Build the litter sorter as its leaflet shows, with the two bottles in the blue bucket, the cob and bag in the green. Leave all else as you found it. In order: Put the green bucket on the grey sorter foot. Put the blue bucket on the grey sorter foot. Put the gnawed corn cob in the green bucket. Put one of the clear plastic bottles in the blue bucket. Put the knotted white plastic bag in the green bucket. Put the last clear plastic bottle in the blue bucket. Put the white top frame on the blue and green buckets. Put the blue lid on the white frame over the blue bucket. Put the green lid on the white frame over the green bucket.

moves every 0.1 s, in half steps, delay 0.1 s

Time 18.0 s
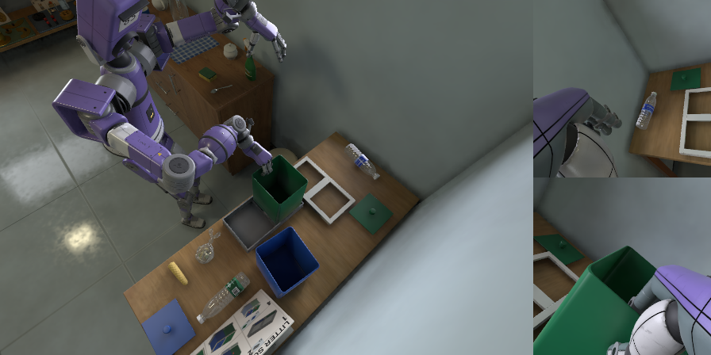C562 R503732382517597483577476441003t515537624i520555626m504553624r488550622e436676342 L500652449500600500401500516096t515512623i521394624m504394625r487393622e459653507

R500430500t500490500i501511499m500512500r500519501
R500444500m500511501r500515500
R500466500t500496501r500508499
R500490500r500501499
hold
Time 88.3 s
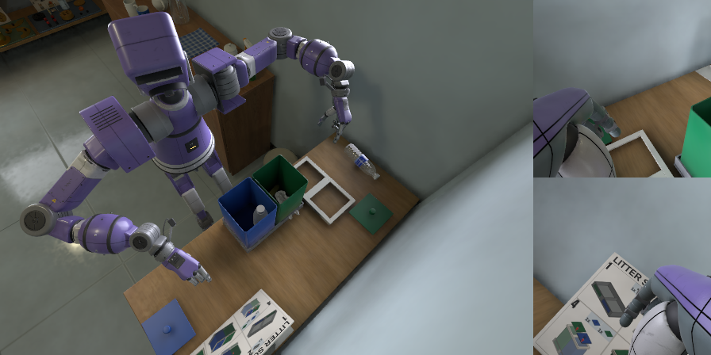C562 R453729277535591477575458450027t515518624i515576625m506543574r490540566e343688309 L564703408464591481440493580054t515499625i515405626m506457574r490460566e514665487

L544550532488462501500t500501500i500501500m500499500r500500501
L544550532488462501500m500500501r500500501e478512516
L544548532489462499500m500500501e483516511
L546550533488462498500e483510511
L542552532488464498500e490506506
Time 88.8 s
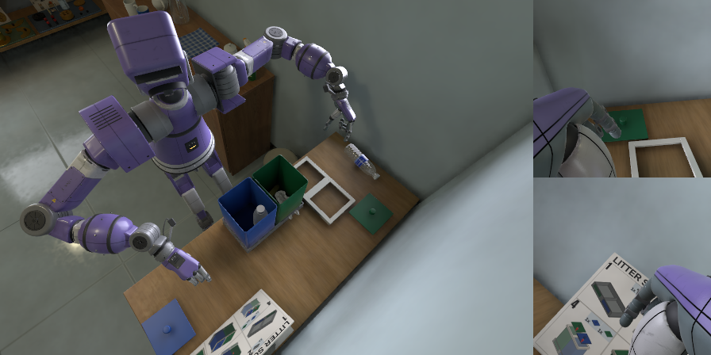C562 R453729277535591477575458450027t515518624i515576625m506543574r490540566e343688309 L577716416474588460416500555054t515500625i515406626m506456575r490460567e509668491

L540550531490462497500e490504506
L540554531490462497500
L540552531489462494500
L540554531489462494500
L540552528490462493500
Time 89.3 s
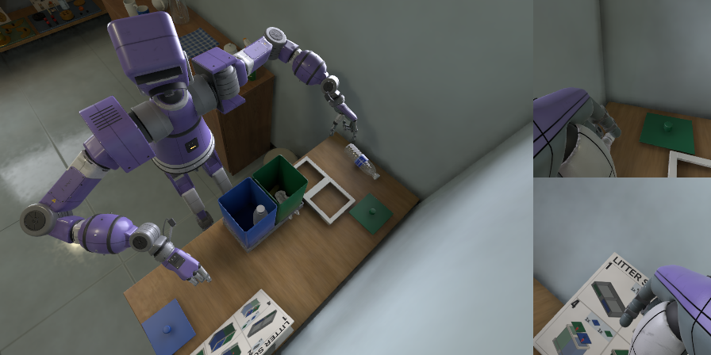C562 R453729277535591477575458450027t515518624i515576625m506543574r490540566e343688309 L589730424492583445403506523055t515501625i515406626m506456575r490460567e508669492

L541552529490462493500
L540552526490464493500
L539552525490464493500
L539554525492464494500
L540556528493462492500
